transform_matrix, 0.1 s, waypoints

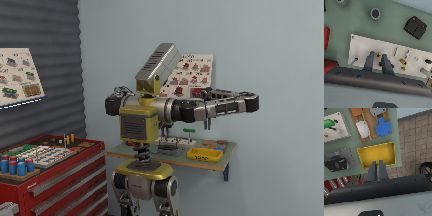R 322 -237 182, 14 1 -99, 4 -100 0, 9. L 479 98 57, 25 1 -97, 4 -100 0, 22. Base. Camera -1371 -723 651, 89 41 -20, 41 -91 -1
right matrix: 0.990 0.043 0.137 0.322 0.042 -0.999 0.008 -0.237 0.137 -0.002 -0.991 0.182; gripper: 0.009
left matrix: 0.967 0.043 0.252 0.479 0.042 -0.999 0.012 0.098 0.253 -0.001 -0.968 0.057; gripper: 0.022
base: 0.000 0.000 0.000

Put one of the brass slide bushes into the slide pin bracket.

right matrix: 0.989 0.052 0.138 0.322 0.051 -0.999 0.007 -0.237 0.139 0.001 -0.990 0.182
left matrix: 0.965 0.027 0.259 0.482 0.026 -1.000 0.008 0.098 0.260 0.000 -0.966 0.048
base: 0.000 0.000 -0.001
